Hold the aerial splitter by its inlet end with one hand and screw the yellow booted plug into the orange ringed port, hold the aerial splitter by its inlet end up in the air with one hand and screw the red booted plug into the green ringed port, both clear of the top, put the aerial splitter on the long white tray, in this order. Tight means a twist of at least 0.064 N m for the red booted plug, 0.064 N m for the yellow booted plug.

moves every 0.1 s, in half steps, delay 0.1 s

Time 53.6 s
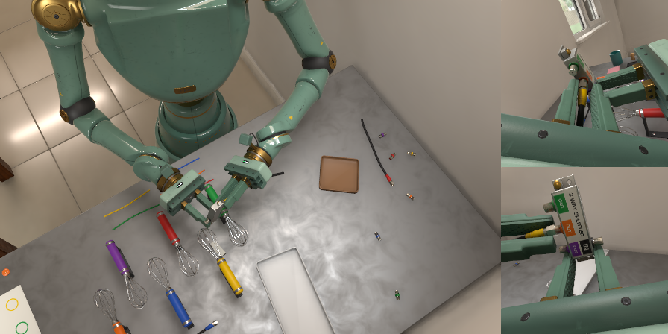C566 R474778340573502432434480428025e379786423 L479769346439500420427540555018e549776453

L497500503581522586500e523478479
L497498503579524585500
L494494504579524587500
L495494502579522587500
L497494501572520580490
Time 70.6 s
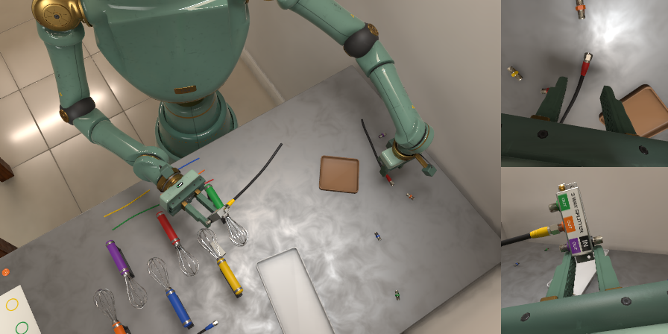C566 R474778340574502432434480428025e379786423 L598821391500600500411500454044e570758457

hold
hold
hold
L499500497
hold
hold
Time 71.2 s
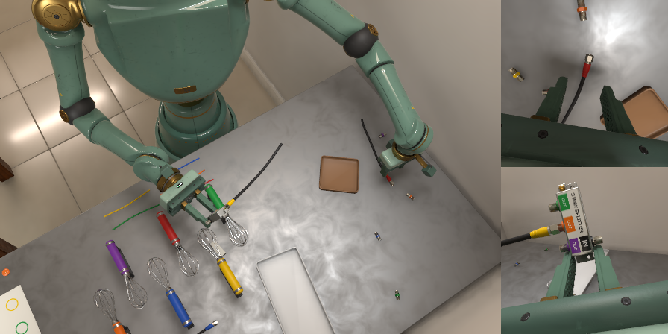C566 R474778340574502432434480428025e379786423 L597821390500600500411500454044e569758457

hold
L505508493500500500480
L507520486500502500500
L508532484500504500500
L507536486500504500500
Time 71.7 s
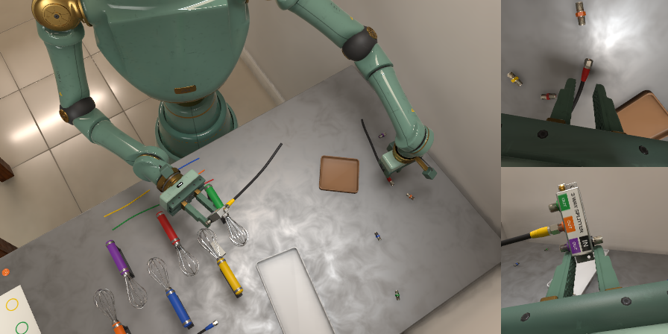C566 R474778340574502432434480428025e379786423 L598824388500600500411500455024e568759453

L503532493
L501526498500502500500
L500518500
L500512500
L500506500
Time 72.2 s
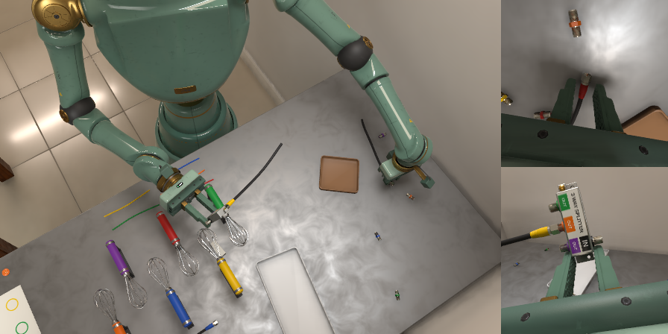C566 R474778340574502432434480428025e379786423 L599832387499600500410500456024e565760448

hold
hold
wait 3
L501500503
hold
L499498502
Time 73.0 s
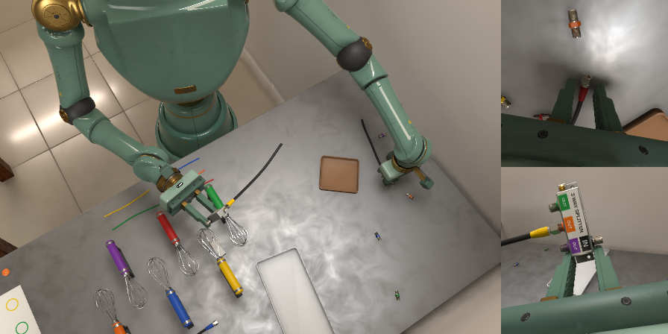C566 R474778340574502432434480428025e379786423 L599832387500600500410500456024e565760449

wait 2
L500500500
L501502498498502499500
L500504496
L499506497
hold
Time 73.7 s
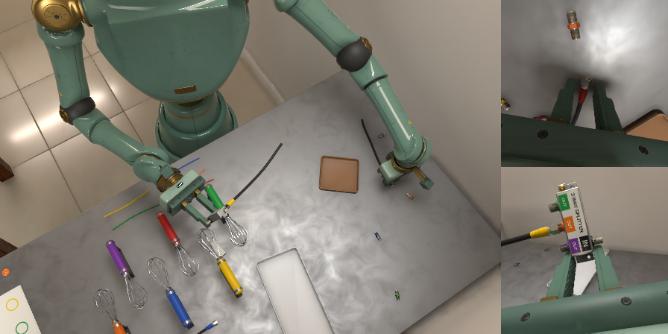C566 R474778340574502432434480428025e379786423 L599833386500600499410500457024e565760448

L500504500
L500504500
L500504500
L500504500
L500498500
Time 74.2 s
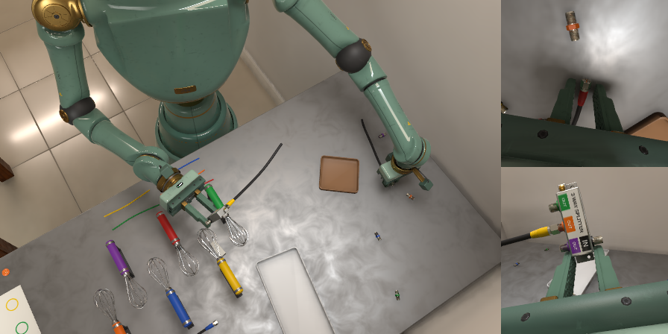C566 R474777340574502432434480428025e379786423 L599834386500600499410500457024e564761448

hold
L499500502
hold
hold
hold
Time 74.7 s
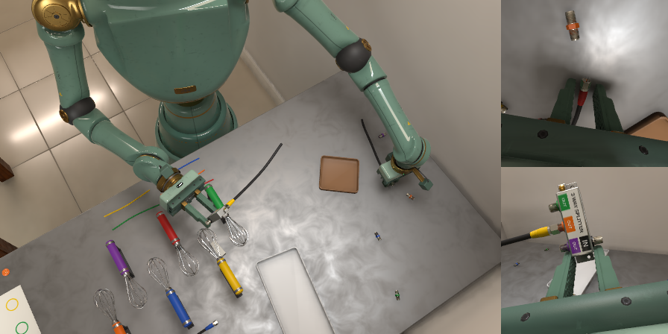C566 R474778340574502432434480428025e379786423 L599834386500600499410500457024e565761448

hold
L500498500
L501498498502500501476
hold
L500500500
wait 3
